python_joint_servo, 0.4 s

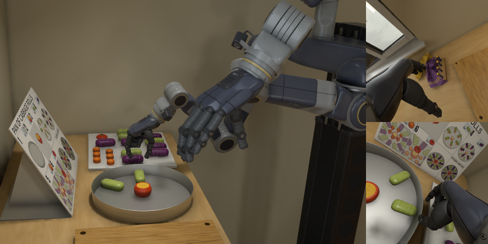R joints 57 27 -56 114 7 -94 28, 474 -293 83, 1 0 -100, 92 -38 1, 22, tips 15 21 124, 15 73 125, 7 43 72, -10 40 62, -21 39 56. L joints -7 105 62 66 -60 -101 -51, 580 380 387, 0 0 -100, -100 0 0, 96, tips 15 12 123, 21 -106 124, 4 -106 125, -13 -107 122, -28 -104 102. Torso joints 551. Base. Camera 945 1009 675, -41 -85 -32, -91 42 5
right.servo_j([0.989, 0.473, -0.973, 1.981, 0.120, -1.639, 0.492])
right.gripper.move(0.022)
right.move_thumb(0.015, 0.021, 0.124)
right.move_index(0.015, 0.073, 0.125)
right.move_middle(0.007, 0.043, 0.072)
right.move_ring(-0.010, 0.040, 0.062)
right.move_little(-0.021, 0.039, 0.056)
left.servo_j([-0.125, 1.830, 1.075, 1.155, -1.046, -1.763, -0.893])
left.gripper.move(0.096)
left.move_thumb(0.015, 0.012, 0.123)
left.move_index(0.021, -0.106, 0.124)
left.move_middle(0.004, -0.106, 0.125)
left.move_ring(-0.013, -0.107, 0.122)
left.move_little(-0.028, -0.104, 0.102)
torso.move(0.551)
base.move(0.000, 0.000, 0.000)

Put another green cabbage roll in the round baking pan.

right.servo_j([1.066, 0.506, -0.860, 1.893, -0.031, -1.722, 0.703])
right.move_middle(0.007, 0.044, 0.074)
right.move_ring(-0.010, 0.040, 0.065)
right.move_little(-0.021, 0.040, 0.058)
left.servo_j([-0.125, 1.829, 1.076, 1.156, -1.046, -1.762, -0.893])
